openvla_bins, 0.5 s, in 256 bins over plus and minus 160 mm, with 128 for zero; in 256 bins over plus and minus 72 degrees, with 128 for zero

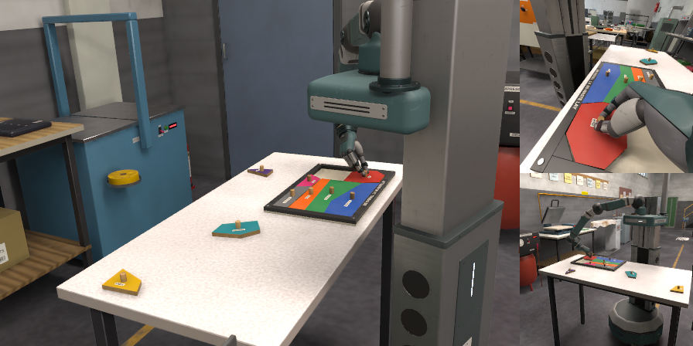R 329 -6 1638, 51 86 -5, -59 31 -75, 2, tips 16 34 125, 16 57 126, 6 45 63. Base. Camera 1369, -5 -95 -32

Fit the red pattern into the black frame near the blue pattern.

130 128 128 129 128 129 0 127 124 129 127 132 130 128 128 128 128 128 128
